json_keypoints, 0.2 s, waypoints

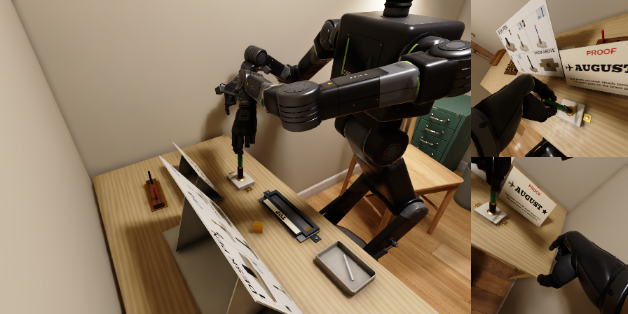R 370 -307 172, 0 0 -100, 95 30 0, 42, tips 15 8 124, 15 85 126, 6 44 74, -10 40 66, -22 39 60. L 419 -53 146, 1 0 -100, -44 -90 0, 9, tips 14 -33 125, 24 -57 126, 6 -58 126, -10 -40 66, -21 -39 59. Base. Camera 596 679 633, -18 -80 -57, -97 23 -3
{"right": {"points": [369.9, -307.1, 291.7, 340.6, -316.8, 171.8, 399.3, -298.1, 171.7], "thumb": [15.1, 8.0, 124.3], "index": [14.9, 85.5, 125.5], "middle": [6.0, 43.7, 74.3], "ring": [-10.0, 40.0, 66.1], "little": [-21.7, 38.6, 59.6]}, "left": {"points": [418.2, -53.1, 265.8, 413.0, -66.4, 145.8, 425.8, -40.5, 145.8], "thumb": [14.5, -33.4, 125.1], "index": [24.5, -56.7, 126.4], "middle": [6.2, -57.9, 126.2], "ring": [-9.7, -40.3, 65.8], "little": [-20.9, -38.6, 59.0]}, "base": [0.0, 0.0, 0.000]}

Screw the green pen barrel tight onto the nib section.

{"right": {"points": [370.0, -306.0, 292.2, 340.6, -315.9, 172.2, 399.6, -297.1, 172.2], "thumb": [15.2, 7.8, 124.3], "index": [15.0, 85.9, 125.5], "middle": [5.7, 43.4, 74.1], "ring": [-10.0, 39.9, 66.1], "little": [-21.2, 38.8, 59.0]}, "left": {"points": [418.6, -53.2, 265.8, 414.9, -62.4, 145.8, 423.8, -44.5, 145.8], "thumb": [15.5, -40.4, 123.0], "index": [23.5, -53.7, 124.4], "middle": [6.3, -55.9, 124.2], "ring": [-9.7, -40.2, 65.8], "little": [-21.5, -38.6, 58.8]}}
